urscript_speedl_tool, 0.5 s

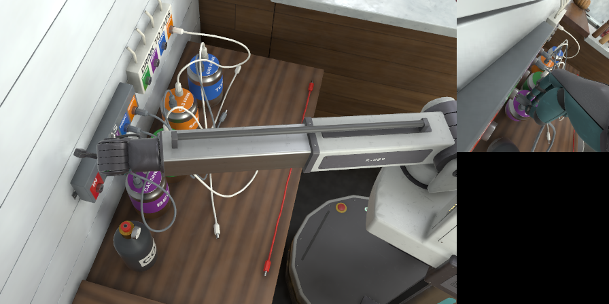R -268 1090 571, -19 97 -12, 25 17 95, 5, tips 14 35 122, 23 58 122, 6 51 124, -8 29 65, -17 31 56. Base. Camera 2155, 0 87 49, 100 0 0

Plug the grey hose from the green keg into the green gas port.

speedl(in_tool([0.026, 0.000, 0.001, 0.00, 0.00, 0.00]), a=5)
rq_move(255)
set_thumb([0.000, 0.000, 0.000])
set_index([0.000, 0.000, 0.000])
set_middle([0.000, 0.000, 0.000])
set_ring([0.000, 0.000, 0.000])
set_little([0.000, 0.000, 0.000])
set_base([-0.001, 0.000, 0.000])
